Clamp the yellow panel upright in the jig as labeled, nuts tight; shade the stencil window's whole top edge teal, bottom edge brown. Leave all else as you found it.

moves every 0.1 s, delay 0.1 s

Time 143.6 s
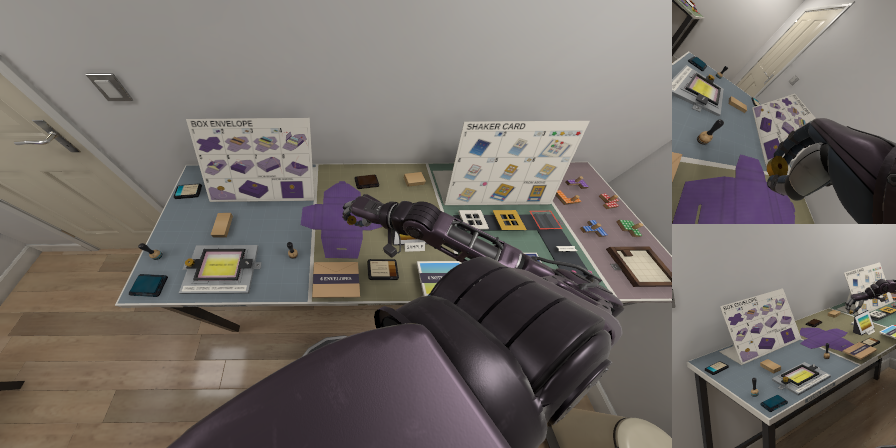C557 R509632335471591528422460549018t512522604i520553606m506553605r491536547l482535543e595599273 E471557

B527566468
B527568467
B528570466
B529571465
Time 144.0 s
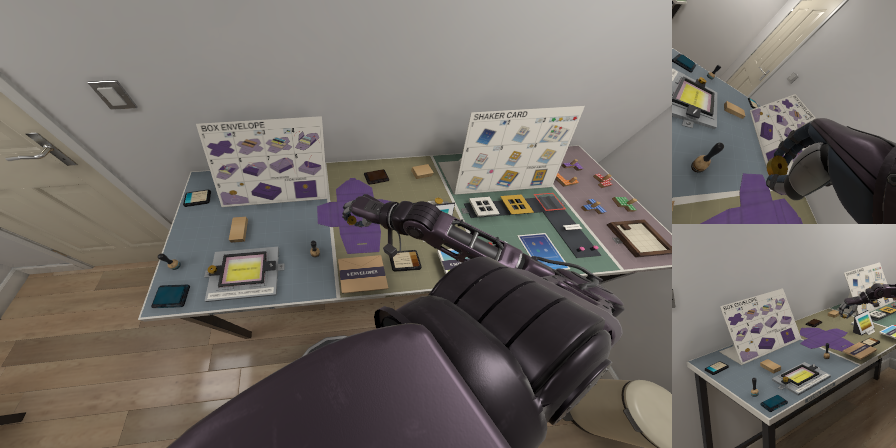C557 R509632335471591528422460549018t513522605i520554605m506552605r491536547l482535543e596598273 E472557

B529571466
B528571466
B529571466
B528569467
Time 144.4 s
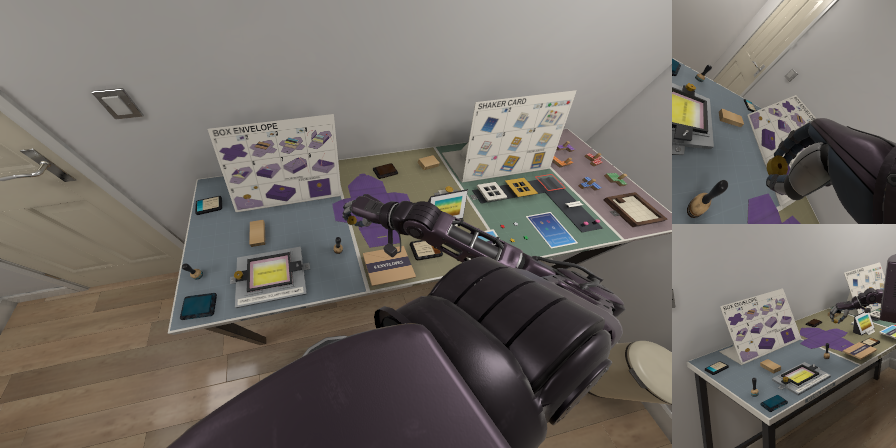C557 R509632335471591528422460549018t513522605i520554605m506552605r491536547l482535543e596598273 E471557

B527566468
B526564469
B524561471
B522556473
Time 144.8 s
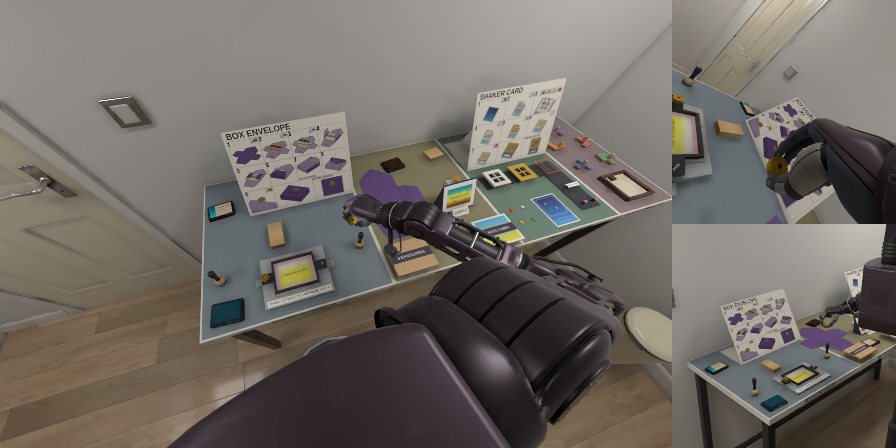C557 R510632335471591528422460549018t513522605i520554605m506552605r491536547l482535543e596598273 E471557

Rt501518495 B520551475
B518546478
B516541481
B513534484
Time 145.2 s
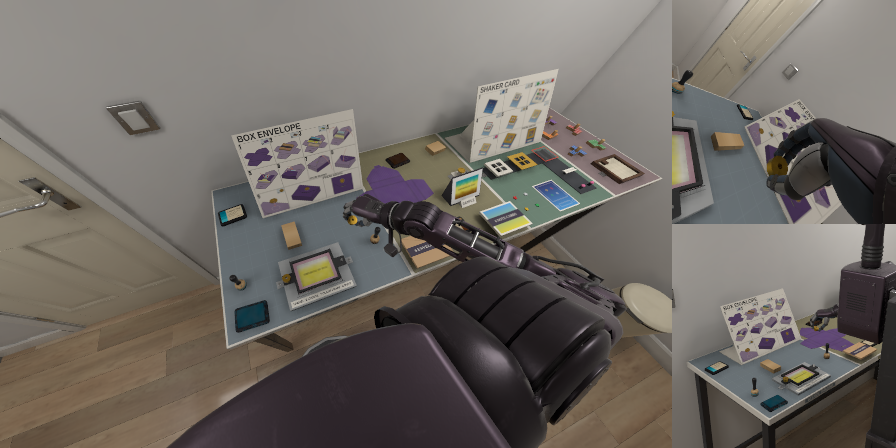C557 R510632335471592528422460549018t512522605i520553605m506552605r491536547l482535543e595598273 E472557

B511528486
B508521490
B505514493
B502506497
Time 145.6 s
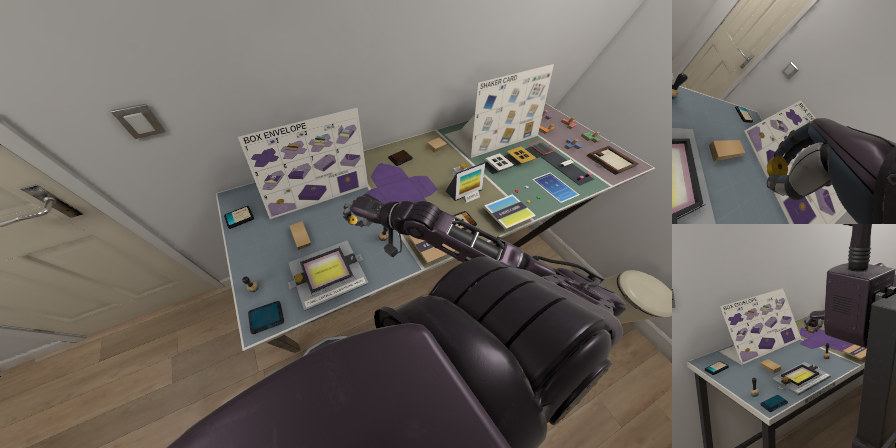C557 R510632335471592528422460549018t512522605i520553605m506552605r491536547l482535543e594598272 E472557

Rt503519494
hold
hold
hold
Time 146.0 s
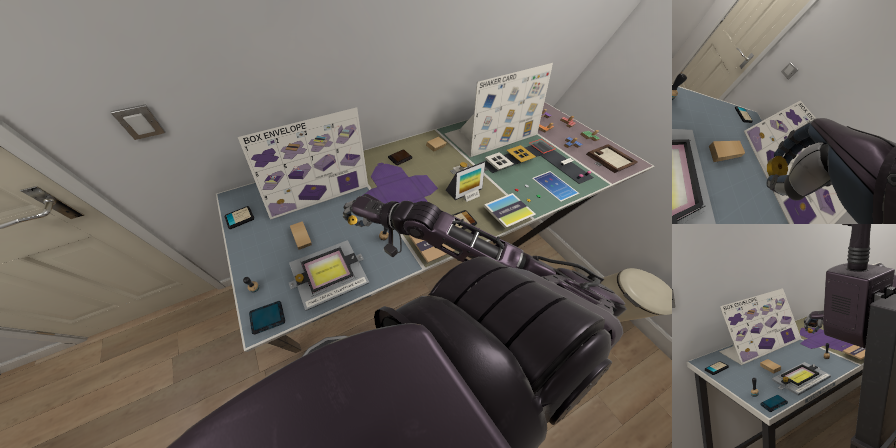C557 R510632335471591528422460549018t513522605i520553605m506552605r491536547l482535543e592598271 E471557

R497508497499492497500
R499516496499485494500
R501522496498481492500
R501522496498480493500
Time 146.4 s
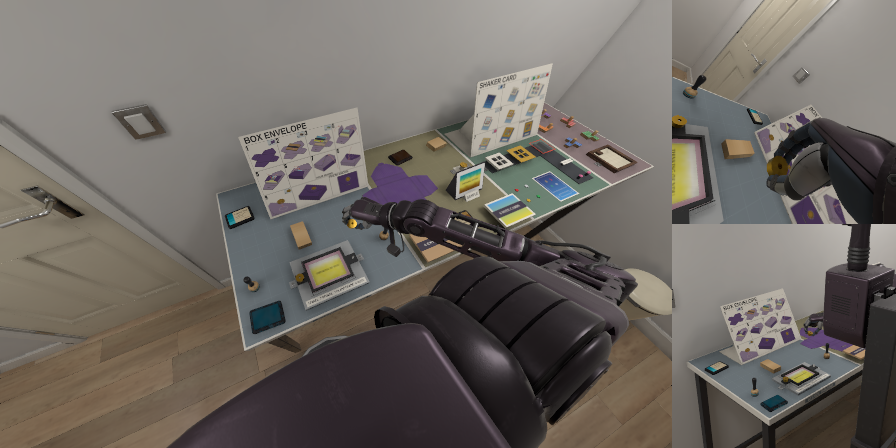C557 R510636334472593524415465539018t513522605i520553605m506552605r491536547l482535543e595592277 E472557

R501522495498480492500e496465541
R503521496499482492500
R501521494499481492500
R500521493498480493500
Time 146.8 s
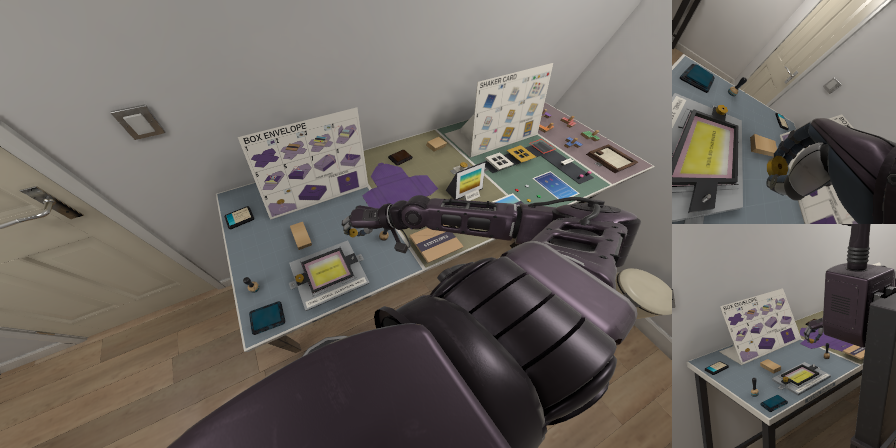C557 R511646332477596515405475516018t513522605i520553605m506552605r491536547l482535543e594580292 E471557

R499521493498480493500
R499521494498480493500
R499521495499480492500
R499521494499480492500
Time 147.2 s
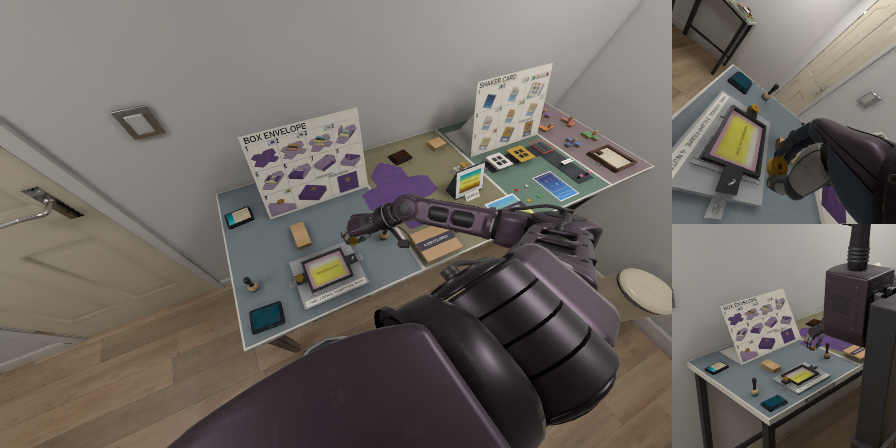C557 R511654330484598507402484490018t513522605i520553605m506552605r491536547l482535543e589587294 E471557

R500521495499481492500
R500521494498481492500
R500519495498483493500
R500516496499485494500
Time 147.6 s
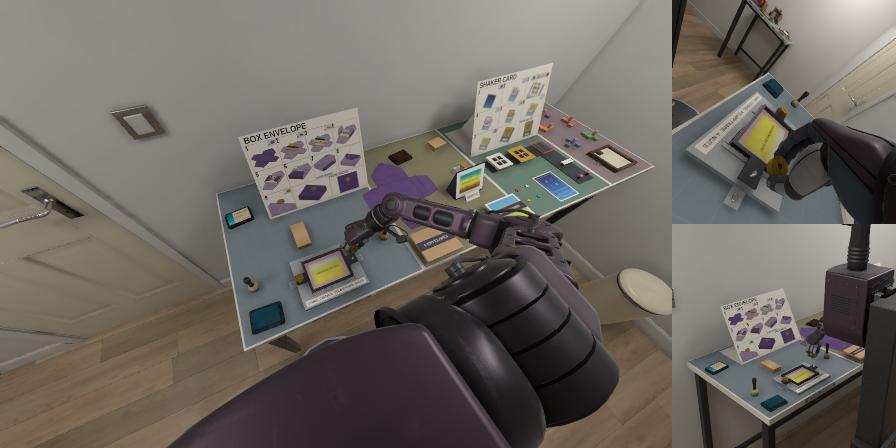C557 R512663328493600502407494465018t513522605i520553605m506552605r491536547l482535543e582595297 E471557

R500515496499486494500
R500513496499488495500
R500508497500492496500
hold
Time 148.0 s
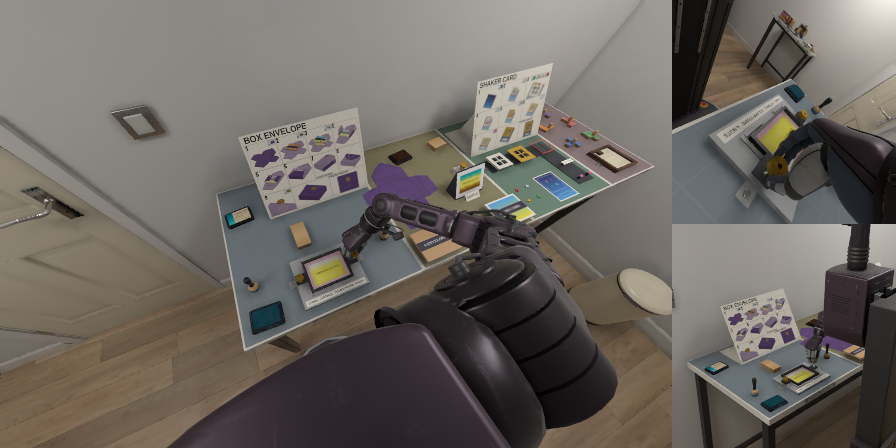C557 R513668326499600500414499449018t513522605i520553605m506552605r491536547l482535543e576599299 E471557

hold
hold
hold
R498501500
R498503500
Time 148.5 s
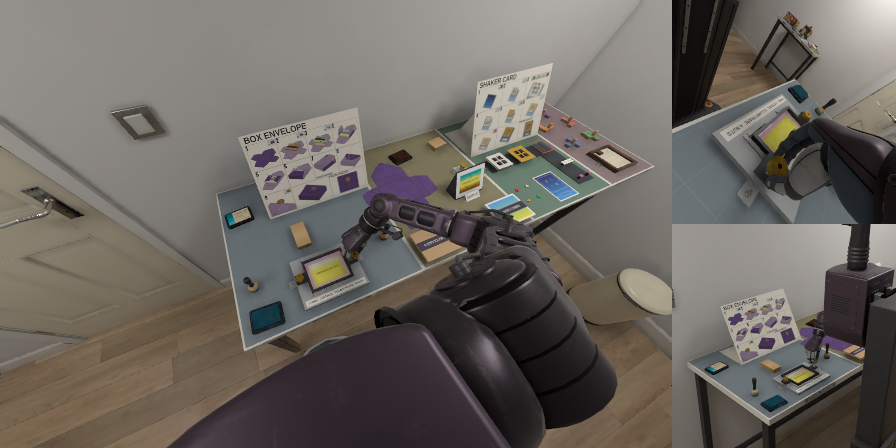C557 R513669326500600500415501447018t513522605i520553605m506552605r491536547l482535543e575600300 E471557

R498504500
R498503500
R498503499
R499504499
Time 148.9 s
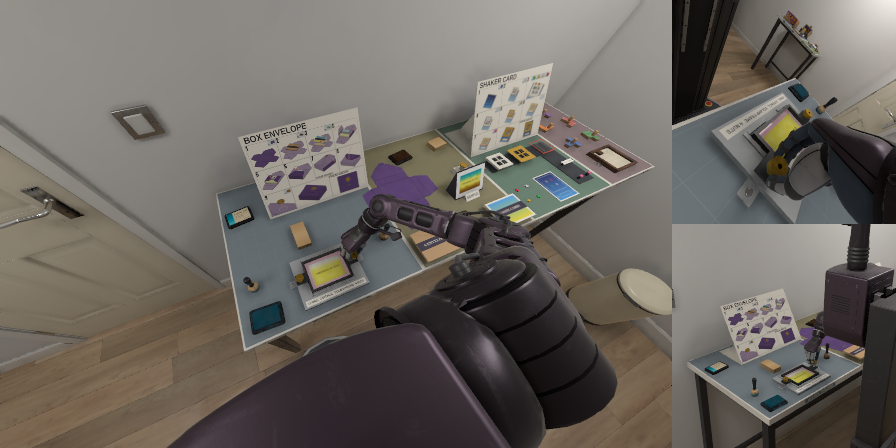C557 R512670326500600500415501448018t513522605i520553605m506552605r491536547l482535543e575601300 E471557

R499505499
R499505500i498489496m499493497
R500504500
R500504499
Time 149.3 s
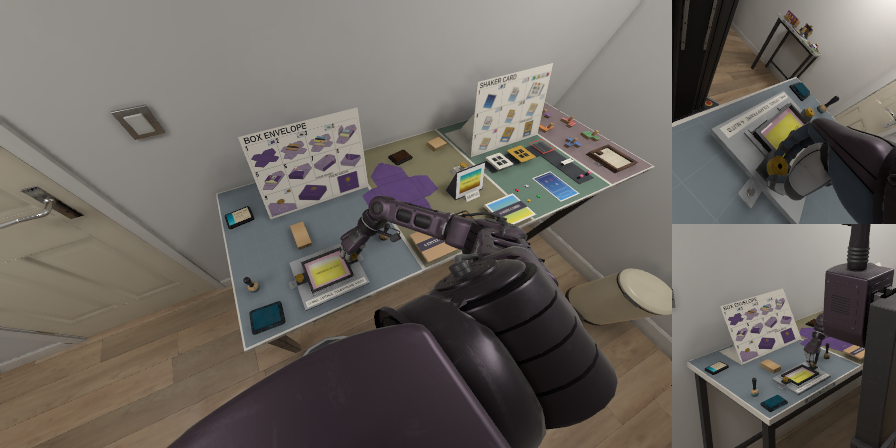C557 R512672326500600500415500447018t513522605i520554605m506552605r491536547l482535543e574602300 E471557

hold
R500502500500504500500
R500502500500523500500
R500502500500544500500
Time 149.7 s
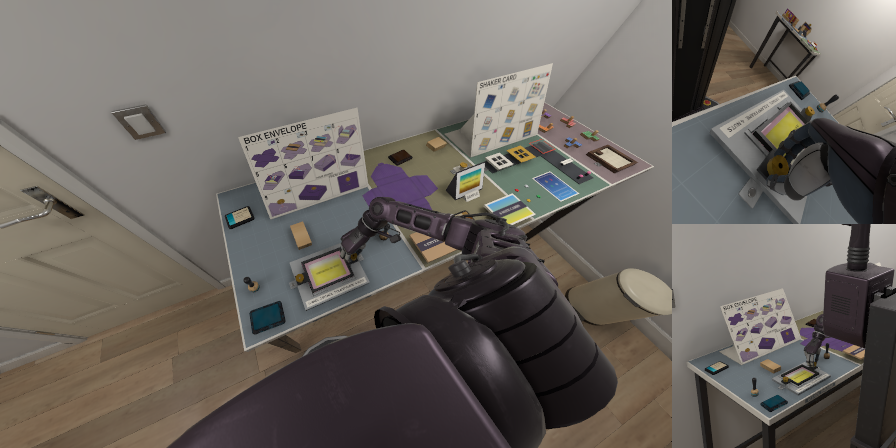C557 R512673327500600500413500451018t513522604i520554605m505552605r491536547l482535543e574602299 E471557

R500502499500554500500
R500502499500554500500e522499473
R499501498500553500500
R497501498500553501500e502529449
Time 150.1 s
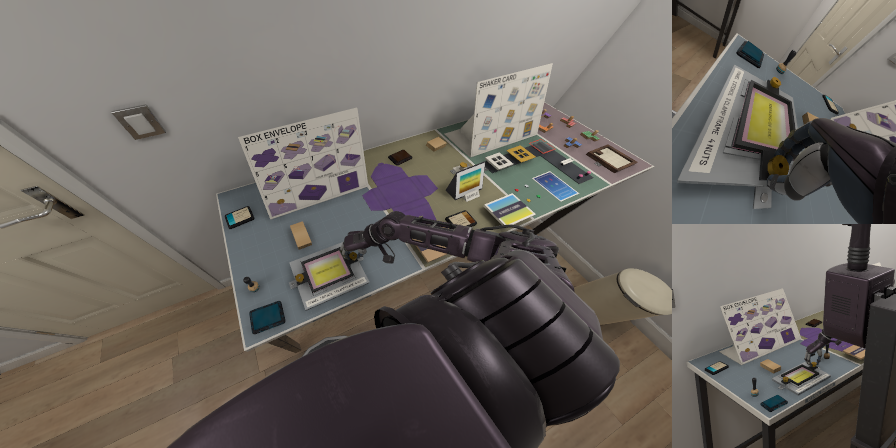C557 R512673327501600500402501518018t513522604i520554605m505552605r491536547l482535543e582600292 E471557

R497501498501555501500
R498501499501558501500
R499501500501561500500
R499501500500563500500
